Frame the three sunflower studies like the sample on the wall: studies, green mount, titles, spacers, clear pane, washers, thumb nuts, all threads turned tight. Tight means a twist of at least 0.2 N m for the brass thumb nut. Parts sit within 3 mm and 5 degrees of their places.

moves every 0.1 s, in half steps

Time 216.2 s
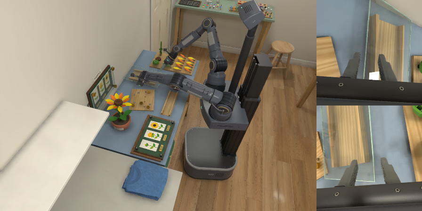C545 R518815669441577477532549581040e610717686 L471816631475573564530443577035e541744546

R500498498
hold
hold
hold
R495508495 L499508508502502500500
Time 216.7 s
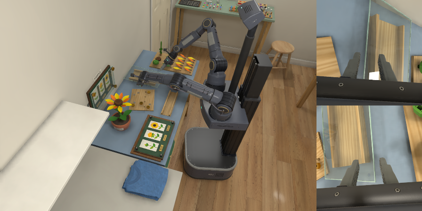C545 R518815669440577477532549581040e611717687 L471816631475573564530443576035e541744546

R487518492 L496518518
R481524492 L494524519
R483522492502500500495 L494520519500500500495
R487518492 L496516516
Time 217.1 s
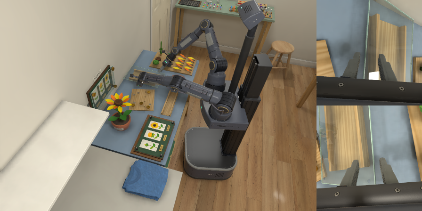C545 R514820668440577477532549581040e606721687 L469820635476572565531442576035e542753551

R491512493 L499512510
R497506496500502500495 L500506502
L502502500500500500495
R500496498500500500500 L502496498
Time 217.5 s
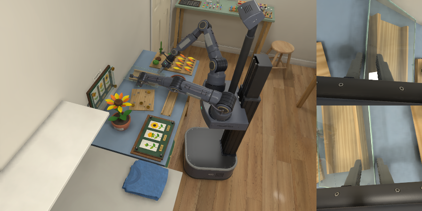C545 R513822667440577478533548581030e603722687 L468822637476572565531442576027e543757553

R500496498500500500495 L502496498500500502495
hold
R502498498500500500495 L502498496500500500495
hold
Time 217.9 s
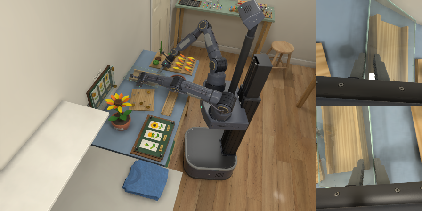C545 R512822668440577478533548581020e603722687 L468822637475572564531443576017e543757553

R502498498500498500495 L504498499500500500495
hold
L504496499500500500495
hold
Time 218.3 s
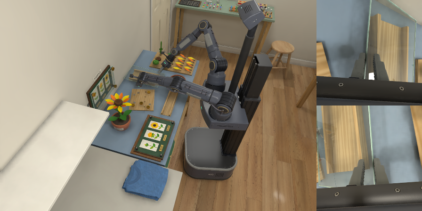C545 R513822668441577477533549581018e604722688 L468822637475573564530443576016e543757553

R500498496502500502495
hold
hold
R500498498500500500500
hold
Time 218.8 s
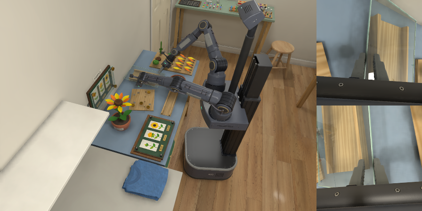C545 R513822668440577478533549581018e604722688 L468822636475573564530443576016e543756553

hold
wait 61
R500482496 L504482499
R502464496 L506464499
R509444495502496500500 L515444494500498500500
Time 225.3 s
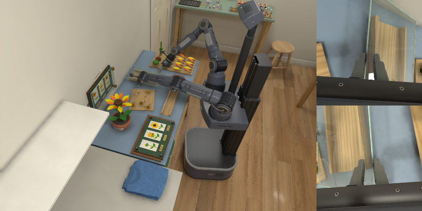C545 R513819668441577478533549581017e605720687 L468819636475573564530443576015e543754552

R517438492502494500500 L526438489500496500500
R528432487502492502500 L539430481500494500500
R538434485502490502500 L554434472500490500500
R549448482500486502500 L571448464500488500500
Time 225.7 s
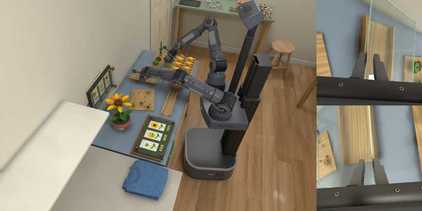C545 R518806666442577475529548583017e613711683 L475806633472572563526443577015e545733546

R555462479500484500500 L582464460500486500505
R559478477500482502505 L586480458500484498500
R555490479502482502500 L581490462500486498500
R547496482500486502500 L571494466500488498500
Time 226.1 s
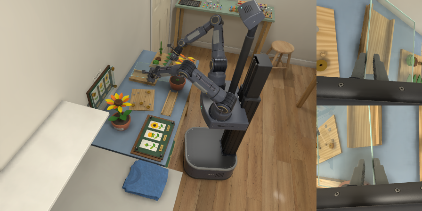C545 R528802663445577469520549585017e624708681 L489802625465572560518442580015e553714540

R532496484500490502500 L552496474498492500500
R518496486500494500505 L532498486
R507496493
R501498494500498502505
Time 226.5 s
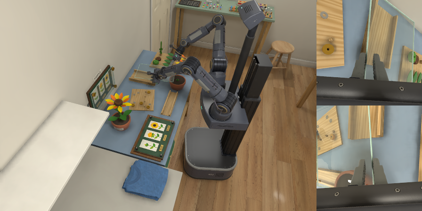C545 R534801661447578466516548586015e627707681 L497801620462572558514443581015e557708540

hold
hold
L506498503502500498505
R499496494500500500505
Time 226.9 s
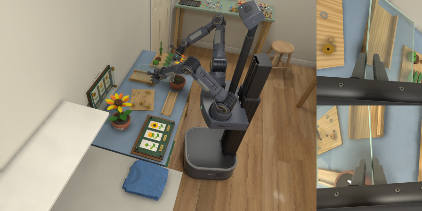C545 R534801661447577466515549586014e628708681 L497801621462572558514443581014e557709540

L506498503500500500500
hold
hold
hold
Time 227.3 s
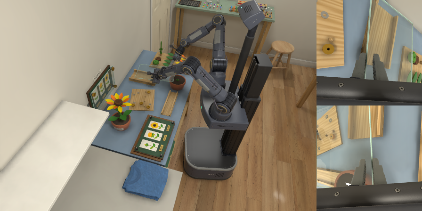C545 R535801661447578466516548586013e627707681 L497801620462572557513443581014e558708540

hold
hold
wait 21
R495498495500500502500 L499498506500504500500
R488498497500504502500 L491500511500506500500
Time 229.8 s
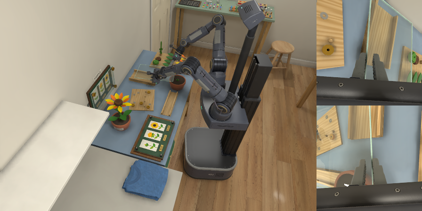C545 R534801661447578466516548586013e627707681 L496801621462573558514443581014e557709540

R484500498500506502500 L484502514502508500500
R480500498500506502505 L480502516502510500505
R478500497500508502500 L473502519500510500500
R474500499500510502500 L469500522500512500500
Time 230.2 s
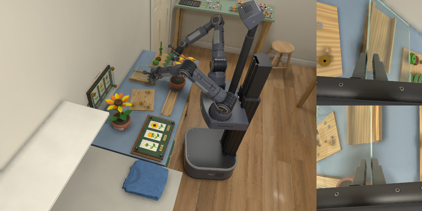C545 R530802662445578470521548585010e624707681 L490802624466572560519443580012e553714539

R472500499500510502505 L467502524500512500500
R470500498500510502505 L467504522502512500505
R474504501500512502505 L465504520502512500505
R480504502500510502505 L468504512500510500505
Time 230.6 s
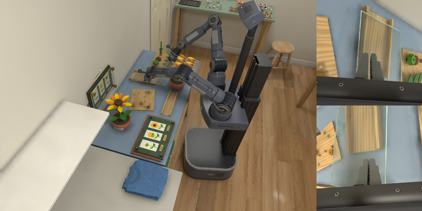C545 R524803662442577473527549583000e619707680 L483803629471572563526443578002e548723540

R490502501500506500505 L483502506500504500505
R500500500500502500490 L496500500500500500505
L502498498500500500490
R502498498
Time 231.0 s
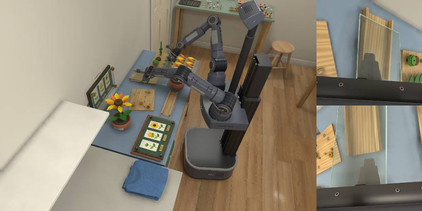C545 R523803662442577474528549583000e618707680 L481803629472573563526443578000e546726541

hold
R502498498500500500534 L502498498500500500534
R512500499496500498500 L502502496499502496500
R522500503493502495500 L503508494499504492500
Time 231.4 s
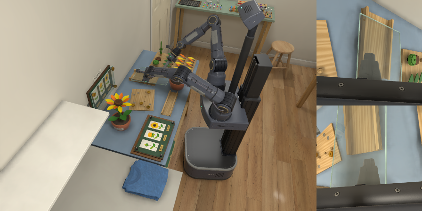C545 R525804662443577473529550582000e618708681 L481804629474574563526443578003e546726542

R532502506489502491500 L503516494498506486500
R539504507487502488500 L505520495496508481500
R543506509485502488500 L507522493494510481500
R543506507485502488500 L507522493494510481500
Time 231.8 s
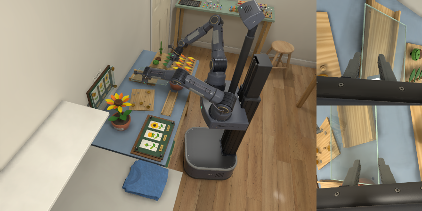C545 R532805665448579466534555576034e622708681 L482808628487578561523442578034e544732543

R535504506487502490500 L505518493496508483500
R526502503491502493500 L505512495498504488500
R514500502494500497500
R506498499 L502500498500502498500
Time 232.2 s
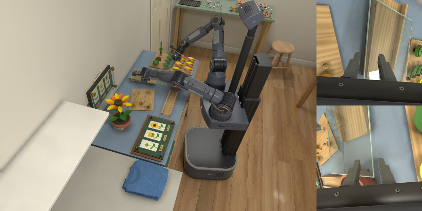C545 R537806666451579462537558572034e625709682 L482811627495580560521442579034e542738544

hold
hold
R495510491500500498500 L501508508
R490522487 L500522516502500500500
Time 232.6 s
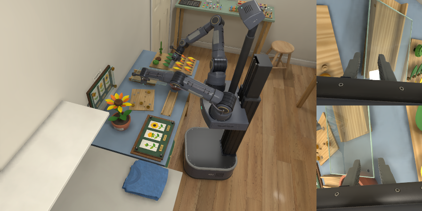C545 R536807664452579462537558573034e625709682 L482812629496579561522442578034e542740545

R486528484 L500530520
R486526484502502500492 L500526516502500500492
R490518487 L502518514
R493512491 L501512510
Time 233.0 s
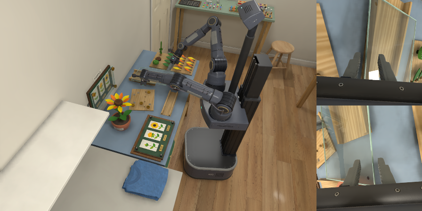C545 R533812662452579463538557573027e620712685 L482818633496579561522441578033e542746549

R497506496 L501506504
hold
hold
R502498498500500500492 L502498498500498502492
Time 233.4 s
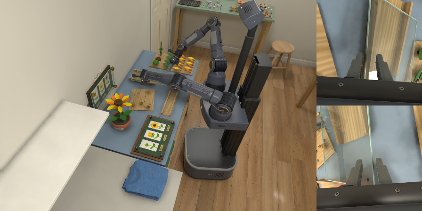C545 R532813662452579463538557573026e619713685 L482819633496579561522441578026e542747549

L502498498
R502498498500500500492 L502500498500500500492
hold
hold
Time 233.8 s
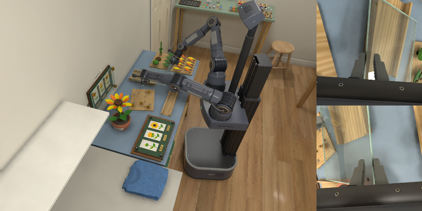C545 R532813662451579462538558572017e619713685 L482818633495579562521440578017e542747549

hold
R502498498502498500493 L502500496498500502493
hold
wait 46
R500500498 L504498499
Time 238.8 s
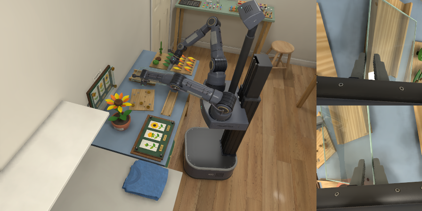C545 R532813662451579462538558572016e619714685 L482818633495579561521441578016e542747549

R499498496 L504498500
R499492496 L504492500
R500486496 L504486500500502500500
R500484496 L506482501
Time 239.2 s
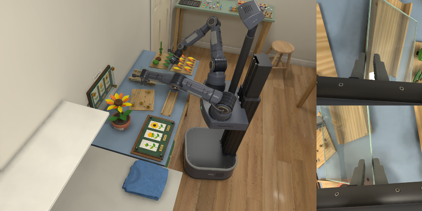C545 R532812662452579462538558572016e619713685 L482818633495579561521441578016e542746549

R500486498 L506482501500502502500
R498490498502500502500 L504484500500502504500
R498492498501500504500 L504486500501502504500
R500494498503500504500 L506488501501502504500
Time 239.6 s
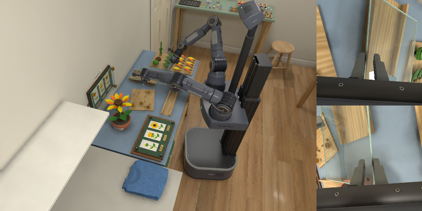C545 R532810662451579462537558572016e620712684 L482816633494579561522441578016e542744548

R500492498503500504500 L506486501501502504500
R500492498503500506500 L504482502501502506500
R500492498503500506500 L504482500501502506500
R500492498505500507500 L506482501501500508500
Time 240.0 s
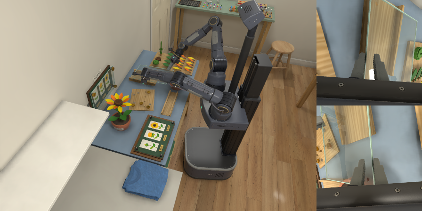C545 R533809662448577463535558573016e622712684 L482813633492578562524441577016e543741547

R499490496505500507500 L504480500503500508500
R499490496503500506500 L504478500503502506500
R498490498503500506500 L504480502501502506500
R500492498503500506500 L506482503501502506500
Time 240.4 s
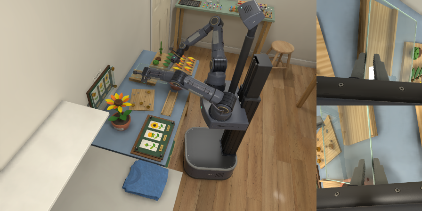C545 R533808662445576465533559574016e624712685 L482810633488576564526440576016e543738545

R500492496503500506500 L506484501501500506500
L506486501
R499494496503500504500 L504488500501502504500
R498494498 L504490502
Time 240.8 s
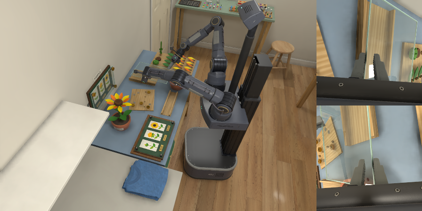C545 R533807662443574466531559575016e626713685 L482808633486575564528441575016e543735544

L506490501
R500496498502500502500 L506492501500500502500
hold
hold
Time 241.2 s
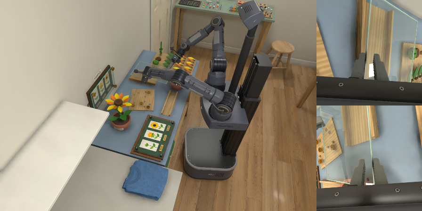C545 R533807662442574466530559575016e627713685 L482807633485575565529441575016e543734544

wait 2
L506494501
R504494497502498500500 L512492498500498502500
R510492497502494500500 L521492491500496502500
R517490496502490500500 L532488484500492500500
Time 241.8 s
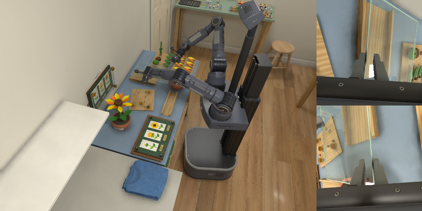C545 R534806662443574465529559576016e628712685 L483807632483575565527441576016e544732543

R521490495500488502500 L541488479500490500500
R525488495500486502500 L547486476500488500500
R529488496502484500500 L554486474500486500500
R529486494502484500500 L556484473500486500500
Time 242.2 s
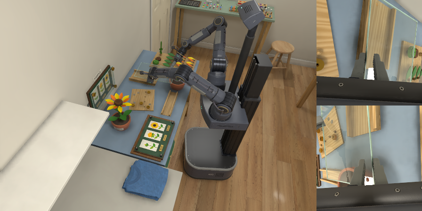C545 R539805661446574459521559578016e632713685 L492805627477574563520440578016e548720538

R529486494502484500500 L558486473498486500500
R527486493502484502492 L558486475498486500500
R525488493502484502500 L555486477500486500500
R521490493500486502500 L549486478500488498500
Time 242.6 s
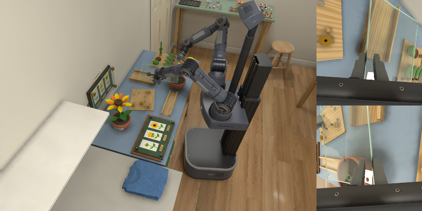C545 R545803661452574453512559580015e636712683 L502803621469574559511441580016e556709537

R517490492500488500500 L542488483500490498500
R513492494502490502500 L534490488500492500500
R509494493502494502500 L527492493500494500500
R505496495 L516494498
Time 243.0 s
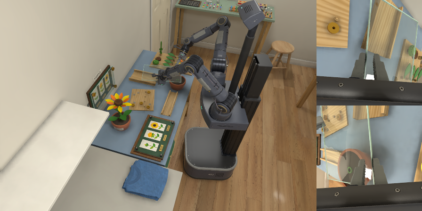C545 R548801660455573450506559581015e638712683 L508802617465574557505441580015e561704538

R503496494502498500500 L512496501
hold
R499498494 L506494503
hold
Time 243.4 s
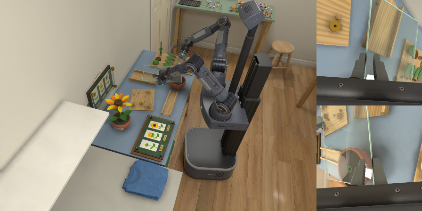C545 R548801660455574450506559581015e638711683 L508802617465575557504441580015e562703538

B499500503
B498500510
B495501522
B492501534
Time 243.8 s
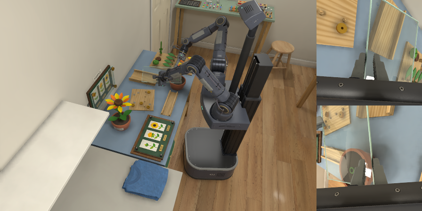C545 R545801656457574447502559581015e635712683 L508802611463575555501441581015e563703536

B490501544
B488501554
B486501563
B484501569
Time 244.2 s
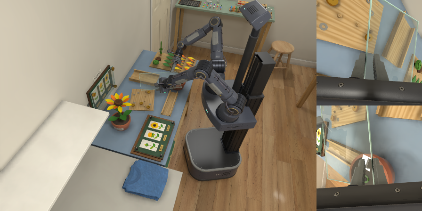C545 R537801639466574441489559580015e622712681 L507802589454575548488441580015e574703524

B482502575
B481502580
B481501581
B482501581
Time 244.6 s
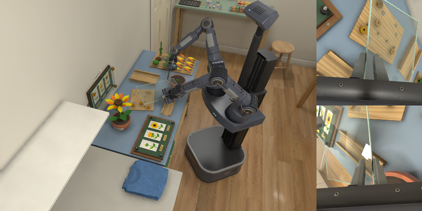C545 R531801614481574435471559575015e604712673 L513802557444575537469441574015e592703510

B482501579
B483501576
B484501571
B485502565
